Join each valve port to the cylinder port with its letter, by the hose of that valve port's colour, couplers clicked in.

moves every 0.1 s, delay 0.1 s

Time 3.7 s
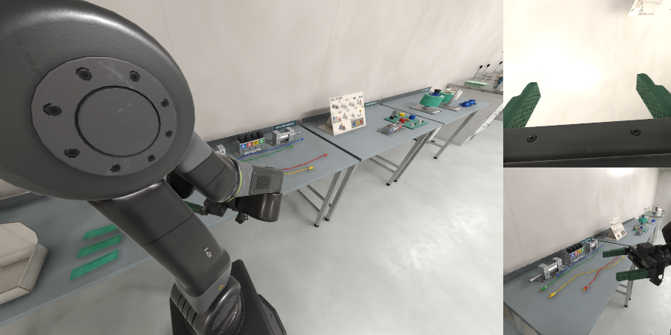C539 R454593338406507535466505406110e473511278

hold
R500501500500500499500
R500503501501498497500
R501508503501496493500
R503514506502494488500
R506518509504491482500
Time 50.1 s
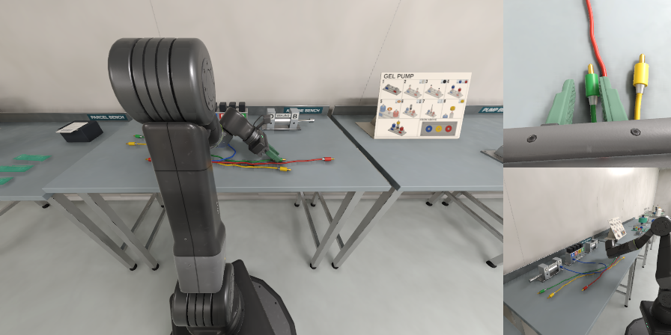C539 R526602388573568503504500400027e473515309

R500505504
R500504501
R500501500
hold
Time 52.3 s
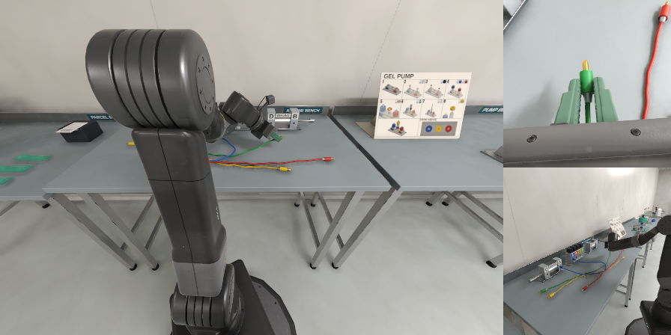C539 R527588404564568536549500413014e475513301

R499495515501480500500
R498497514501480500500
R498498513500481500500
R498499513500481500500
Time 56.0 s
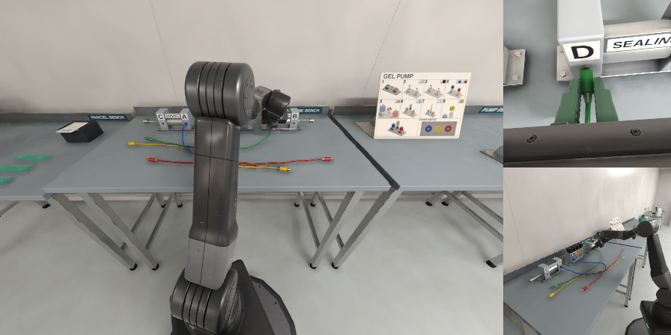C539 R524595449500569572600501500014e487524328

R500501516
hold
R500501509
R500500502
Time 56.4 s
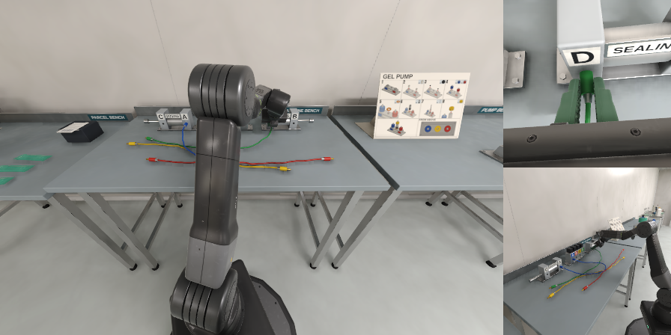C539 R524594451499570571600501500015e487525330

R500499496
R499499492
R499498491
hold
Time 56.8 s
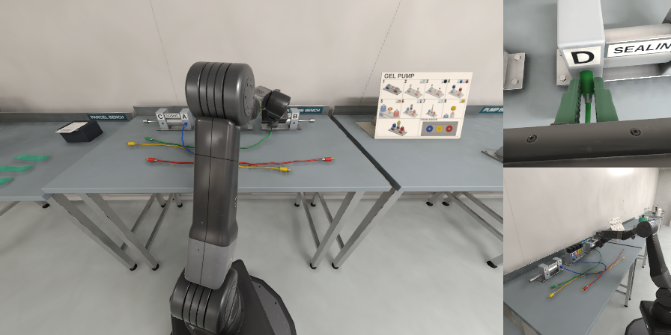C540 R524595450500568573600500500014e486524327

hold
R499498495499500500510
R500498498499500500513
R500498498
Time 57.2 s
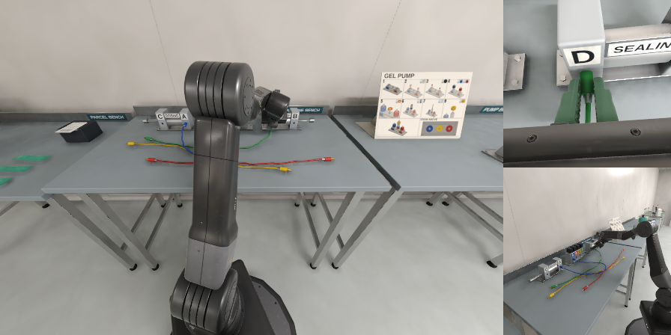C540 R524595450500567574600500500014e486523326

R500498498
hold
R499498499499499500500
R499492495500497500500
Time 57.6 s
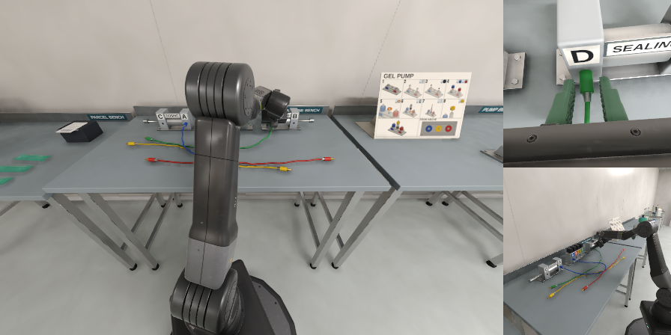C539 R524594450500568573600500500027e486524327

R497486491500494500500
R489482488500491500500
R478483488500489500500
R464489490501488500500
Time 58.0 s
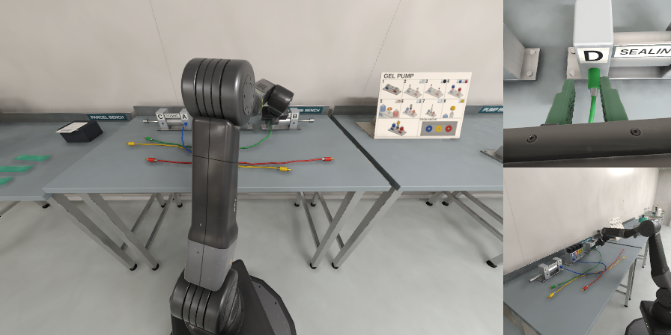C539 R521589446493568573599500510027e486522324

R452496492501488500500
R446500493501488500500
R444500493501488500500
R444501493500488501500
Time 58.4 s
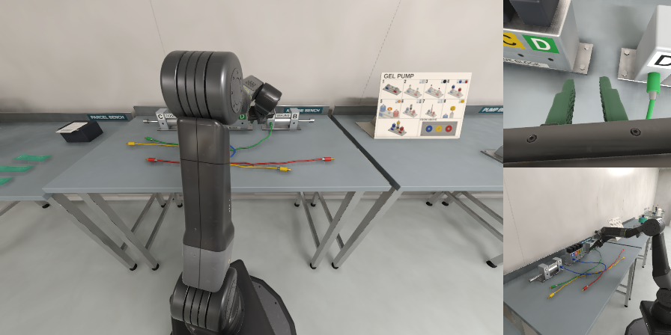C539 R501587443480567571596500528027e482519319

R444500492500488501500
R445500492501488500500
R445500492501487500500
R445499492501487501500
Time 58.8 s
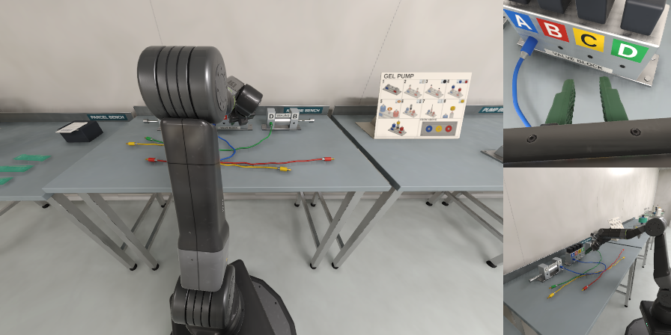C539 R477588440467567567590499544027e477518315

R445499492501488501500
R445500492500488501500
R445500492500487501500
R445499492501488501500
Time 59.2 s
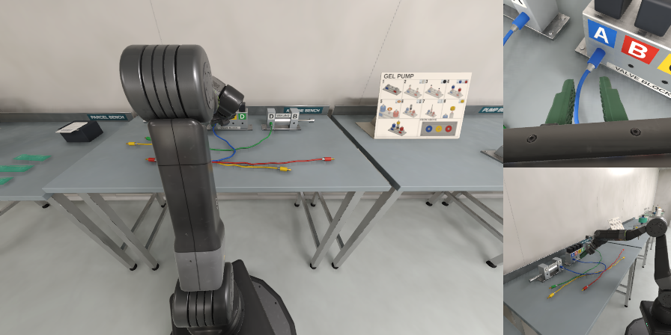C539 R453588437455566560580500560027e472517314

R445499492501488501500
R446499492501488501500
R446499492501487501500
R446499491501487501500
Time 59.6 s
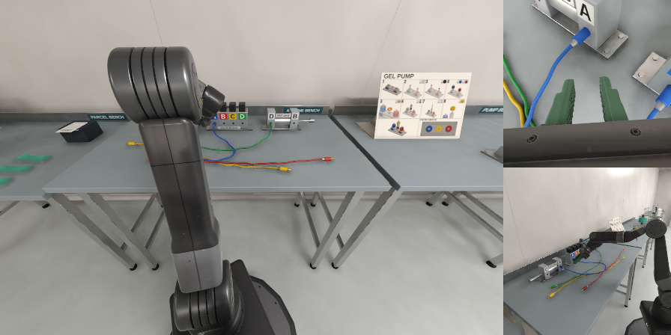C539 R429588434444565552568500573027e467518315

R446501491500488501500
R446502491500488501500
R447504491501488501500
R448506492501488501500
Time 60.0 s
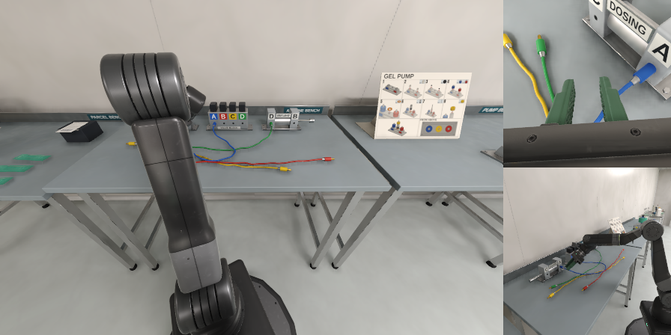C539 R406589431435564541553500585027e461520319

R449508492500489501500
R456509492500490501500
R464509493501492501500
R476507496501494501500
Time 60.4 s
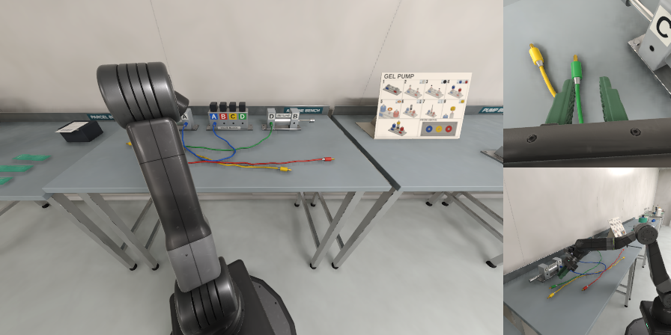C539 R385593428429563530539500592027e453524324

R486505497500496500500
R494501498
hold
hold
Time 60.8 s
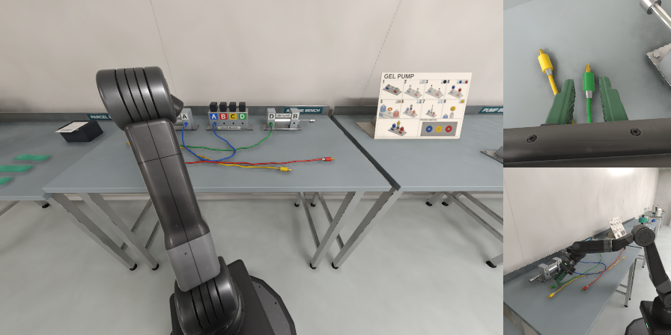C539 R379595427427563527535500594027e450526327

hold
hold
R501500500
R502500500
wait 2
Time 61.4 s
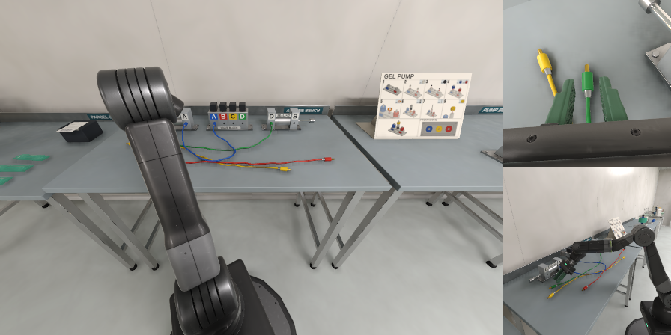C539 R380595427427563527535500594027e450526327

hold
R494504501500501500500
R487509503500502501500
R487512504
R491512502500501500500
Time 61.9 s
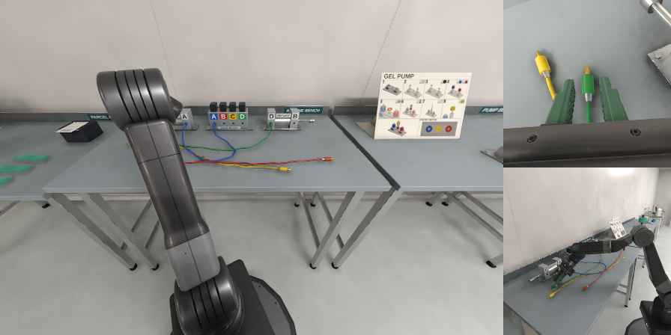C539 R377597428427563528536500593027e448527328

R494512501
R496511500
R499506500
hold
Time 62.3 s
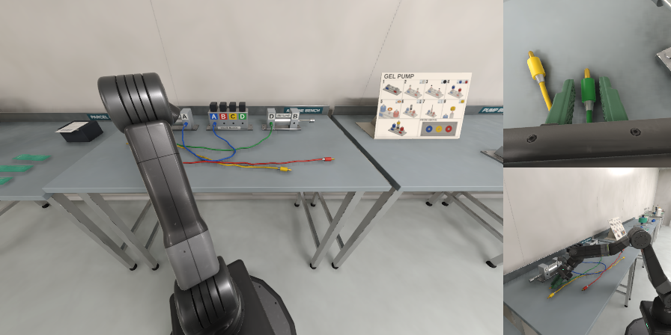C539 R374603429428563529537501593027e446529331

hold
R501500500500500500473
hold
hold
hold
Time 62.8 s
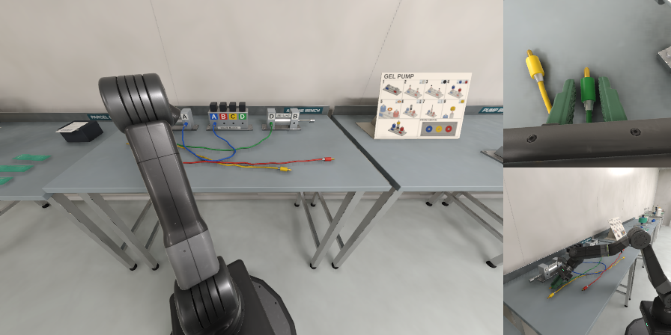C539 R374603429427563529537500593016e446529331

hold
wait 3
R502492499500503500500
R506483499500507500500
R517475496500511500500
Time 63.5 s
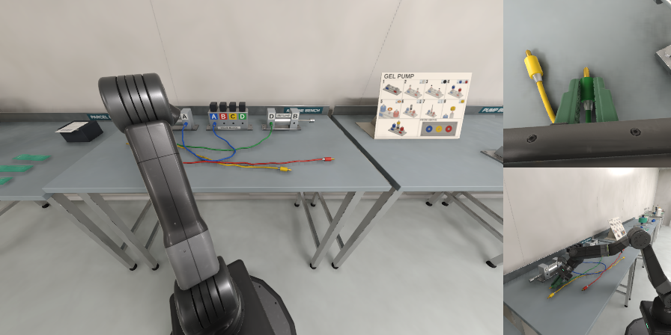C539 R374603429428563530539500592014e446528330

R530475492500514500500
R542478488501515500500
R549483486500515500500
R553486486500515500500
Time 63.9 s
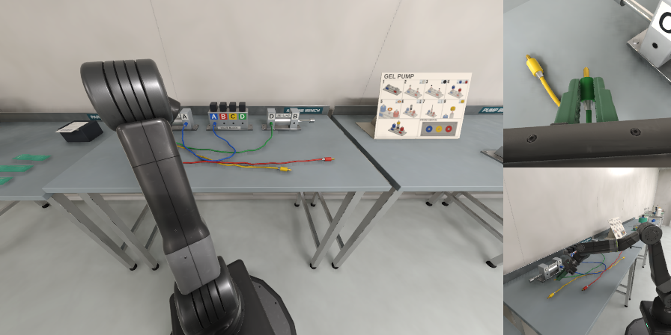C539 R386593426435562543555500583014e453521319

R554488487500515499500
R555490490500516499500
R556492493500517499500
R557494496500517499500
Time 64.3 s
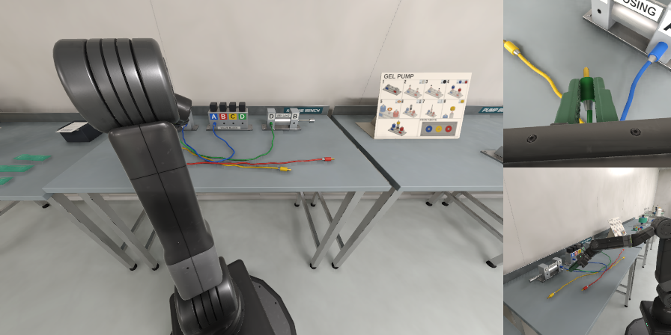C539 R409587421446562557573500568014e462515304

R558495499500518500500
R558497502500518500500
R558499504500518499500
R558501506499518499500
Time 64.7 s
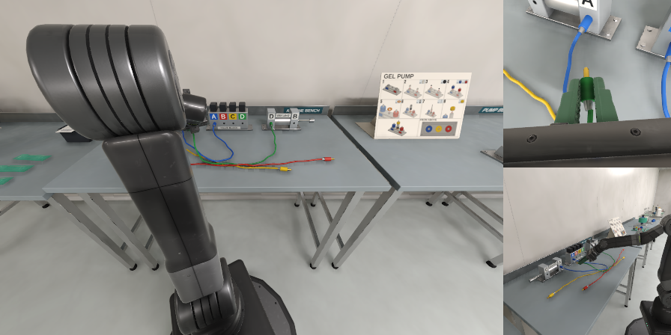C539 R434585421463562569588501547014e468513296

R558503508500518500500
R557506511500517500500
R556509513500515499500
R554512516500514499500
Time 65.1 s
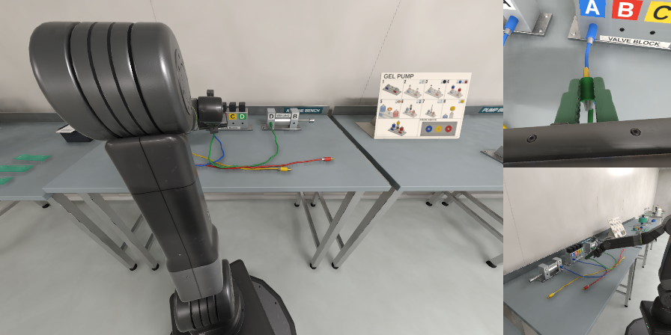C539 R459587424481563576597501523014e470512295

R551515518500513499500
R544516518500510500500
R536514516500507500500
R525509512500505500500
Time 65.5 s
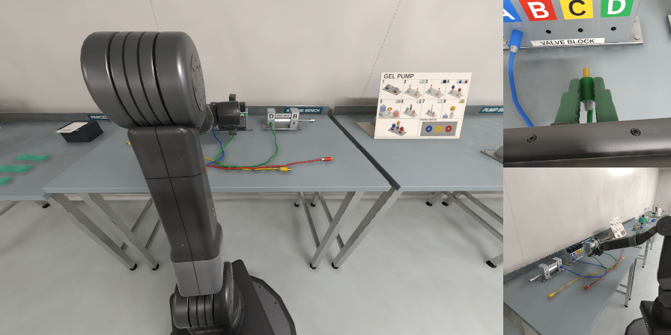C539 R480593432496563577600500505015e472514304

R514506507
R506502503500501499500
hold
hold
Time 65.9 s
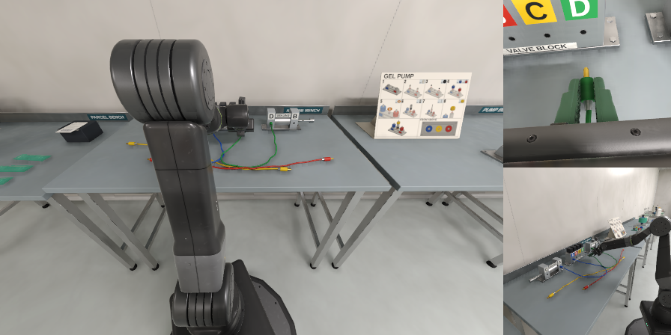C539 R488596435499563577600500501015e473516310

hold
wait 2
R498499498
hold
R499499499
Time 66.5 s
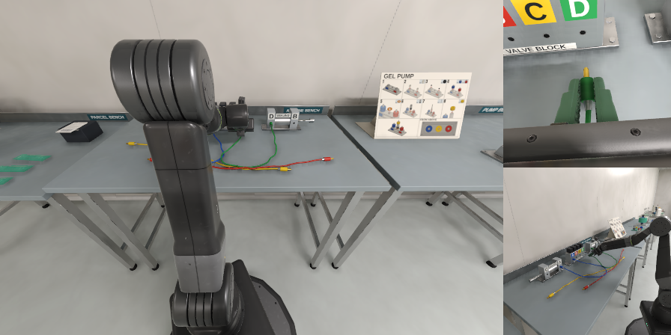C539 R488596435500563577600500501015e473516309

hold
hold
R500498506
R500497514
R500497520
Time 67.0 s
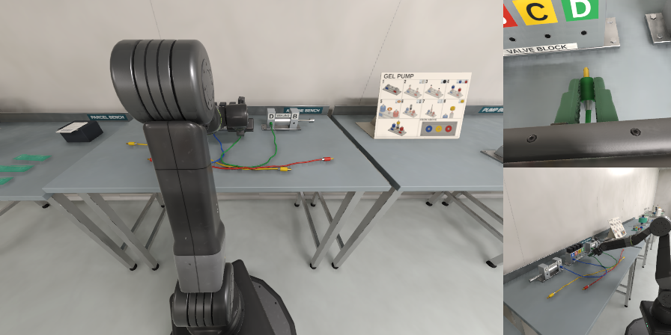C539 R487596437500563577600500501015e473516310

R500496521501500501500
R500496516
R500498511
R499498508
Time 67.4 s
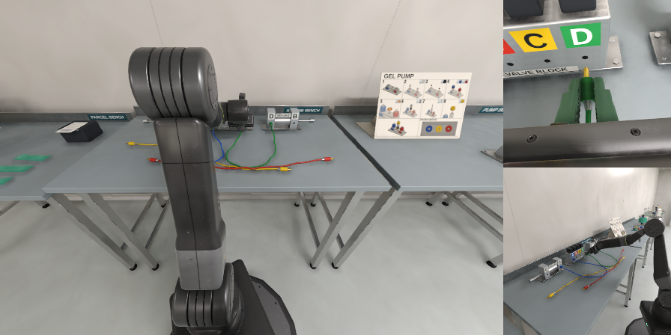C539 R488595445499563578600501501015e473518317

R499499508
R500499509
R500500510
R500500511
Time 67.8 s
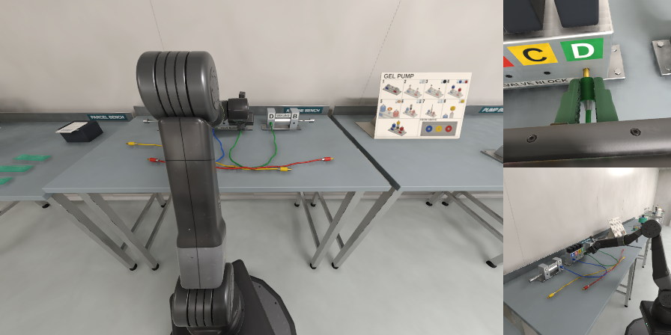C539 R487595449499563578600501501015e473520320

R500500514
R500501515
R500501517
R500501516
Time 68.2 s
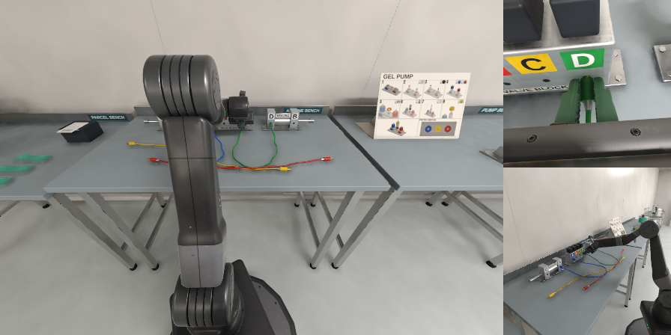C539 R487595452499564577600501501014e473521324

R500501513
R500501509
R500500504
R500500498
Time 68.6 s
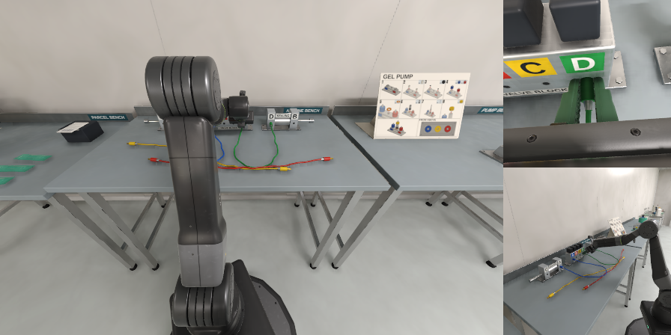C539 R487595453499564577600501501014e473521325

R500499494
R500499493
hold
hold
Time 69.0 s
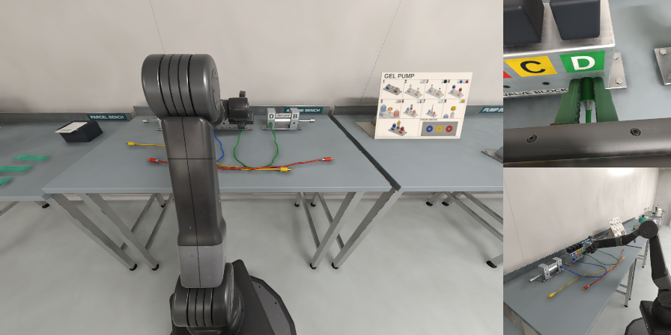C540 R487595451499562578600501501014e473520322

R500499496499501500510
R500499499499501500513
hold
hold
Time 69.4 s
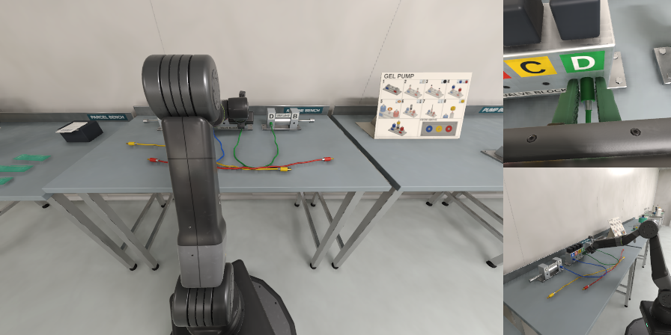C539 R487595452500563578600501500027e473521323

hold
R499498499
R500491495500503500500
R502484490500506500500
R510481483500511499500
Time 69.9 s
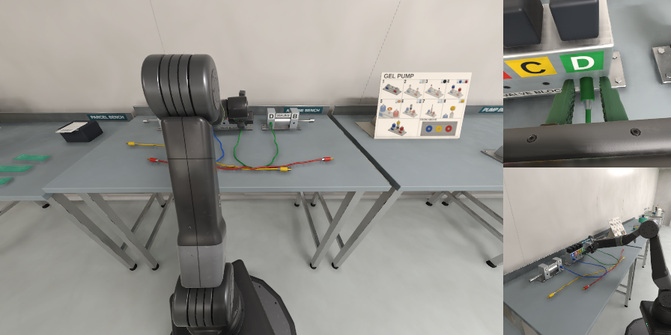C539 R488594451501563578600501498028e472520322

R519484478500515499500
R529490474500517500500
R538497472500518501500
R542500471500519500500
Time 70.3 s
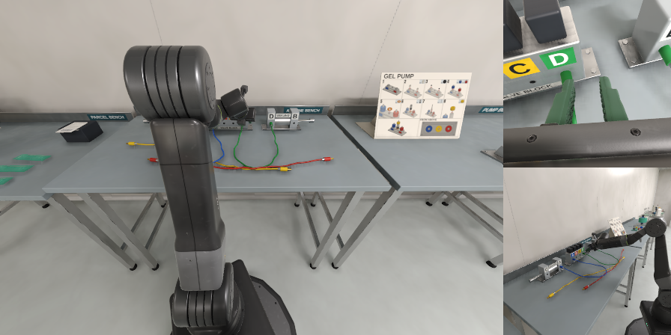C539 R495587443517563576598500478028e473517314

R542500470500519500500
R542500470499519500500
R542499470499519500500
R541499469500519500500
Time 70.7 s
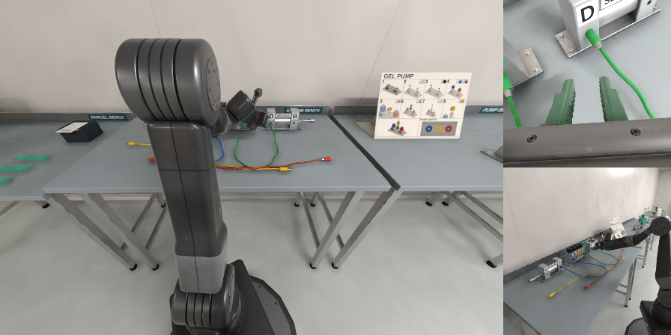C539 R514588430537564568588500452028e475515308

R540500469500519500500
R540500469500519500500
R541500469499519500500
R541500469499519500500
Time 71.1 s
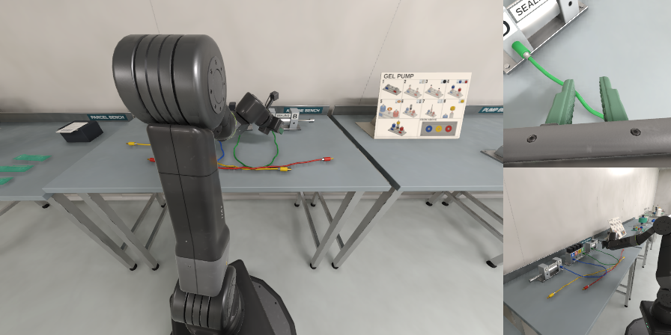C539 R531588417554564555571501430028e477514305

R540500469500519500500
R539502468500519500500
R539504468499519500500
R539507469499519501500
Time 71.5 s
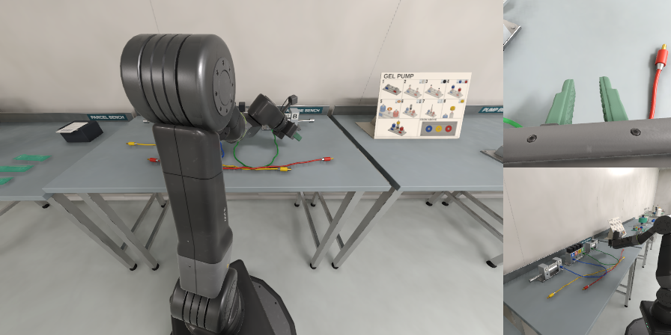C539 R549588404566565537549501413028e480514304

R538509470500519501500
R533510472500517500500
R527510476500514500500
R518507483500509500500
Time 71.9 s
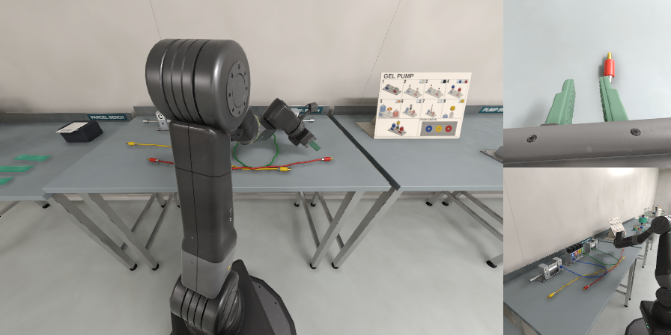C539 R565592391573566518523501403028e485516308

R511505490500506499500
R504502495
hold
hold
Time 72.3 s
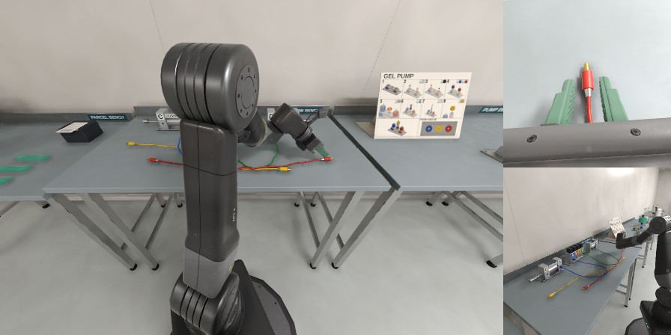C539 R571595386575566510513501401028e487517310

hold
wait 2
R505505501
R510510502499500501500
R511513502
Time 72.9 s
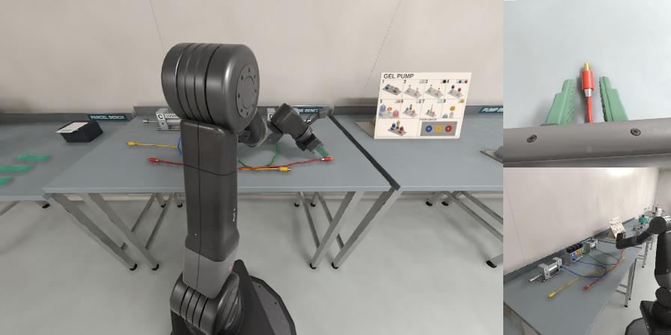C539 R572596387575566510513501401028e488517310

R508513501
R505512500
R502510500
R501506499
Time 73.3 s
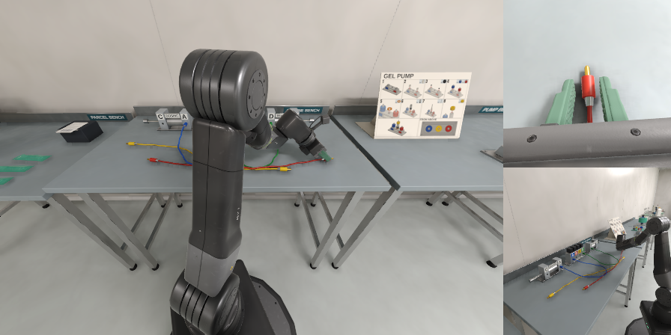C539 R576602387574566510513500401028e491519314

hold
hold
R499499499500500500473
hold
hold
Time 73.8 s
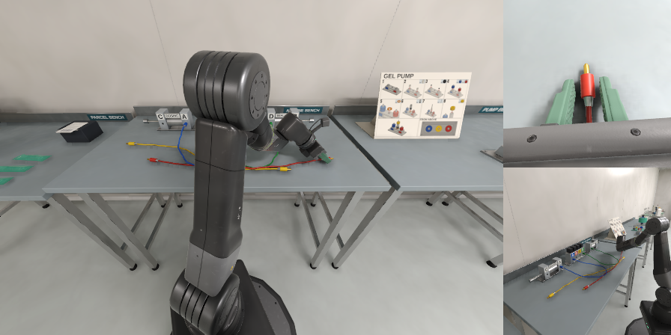C539 R576603387574567510513500401028e491519315

R500499500
hold
hold
hold
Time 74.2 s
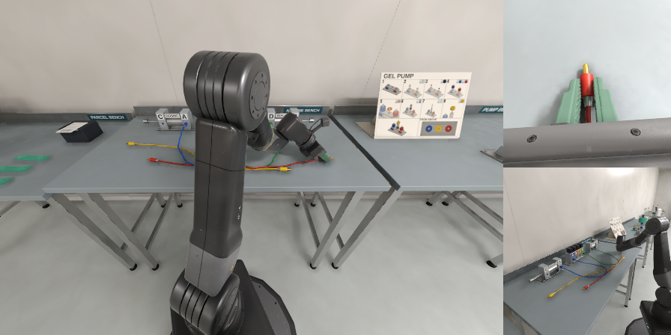C539 R576603387574567510513500401014e491519315

R498492501500497500500
R497483504500493500500
R495476510501488500500
R493474517500484500500
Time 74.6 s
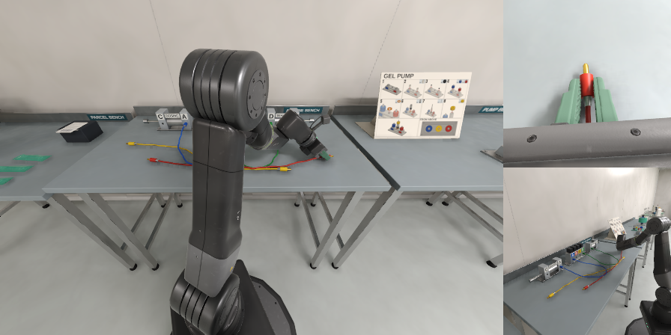C539 R576600388573567513518500402014e490518313

R491476522500482500500
R490482524500482500500
R490485523501482500500
R490488522501481500500
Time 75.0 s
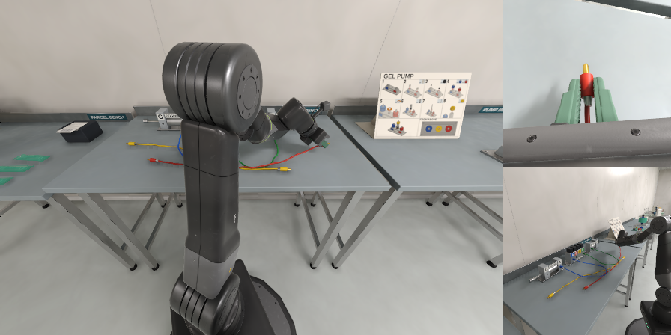C539 R573591397568567531542500409014e488516308

R489491520500481500500
R489493519500481500500
R489494518500481500500
R490496516500481500500
